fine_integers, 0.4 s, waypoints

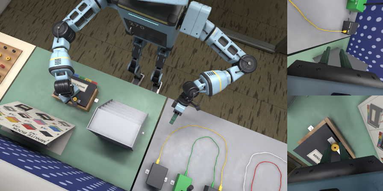R 600 -236 100, 0 -1 -100, 93 -35 0, 24. L 495 346 165, 73 -8 -68, 68 -8 73, 30. Base. Camera 793 277 1324, -30 -11 -95, -41 91 2
60009,-23650,9985,25814,17814,-36,2387,49521,34646,16493,18188,16212,7092,3049,0,0,0

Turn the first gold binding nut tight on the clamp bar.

60043,-23567,9982,31005,4801,187,0,49542,34650,16503,18187,16213,7089,3049,4,6,2
